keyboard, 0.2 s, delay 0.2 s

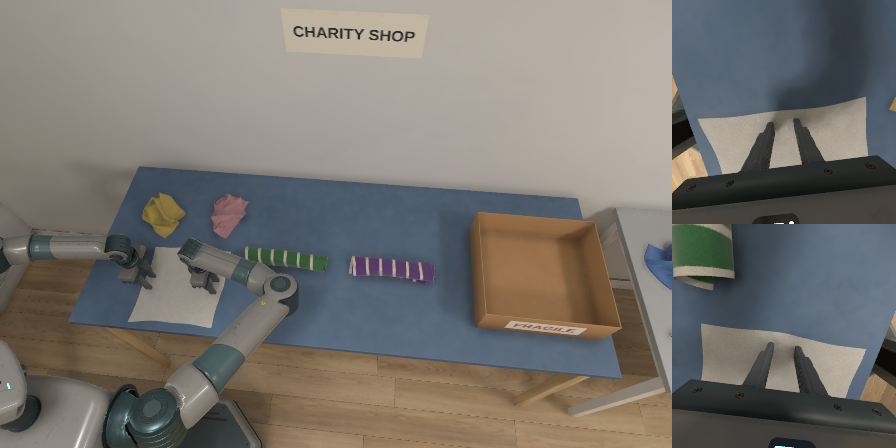R -473 1409 620, 0 100 0, -8 0 -100, 37. L -716 1410 640, 0 100 0, 8 0 100, 36. Base. Camera 2245, -1 85 53, 100 2 0

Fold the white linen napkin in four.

R> f3 L> a1 f3
